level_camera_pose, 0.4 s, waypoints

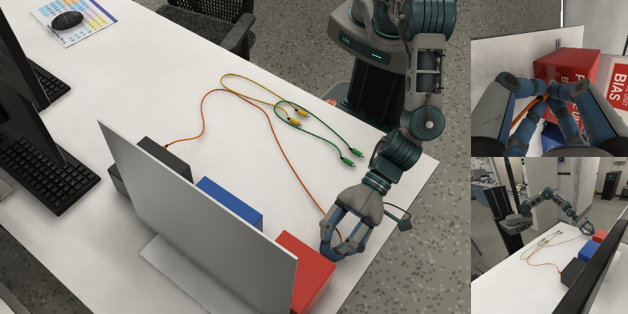R 162 941 432, -59 48 -66, -76 -61 23, 7, tips 0 -18 156, 10 0 157, 0 8 157, -17 0 156. Camera 994, -3 81 59, 100 4 0
R541735358441548434424439523007t500500500i500500500m500500500r500500500

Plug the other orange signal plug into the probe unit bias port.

R539735356441548435425438523000t500512494i477500485m500477484r520499489
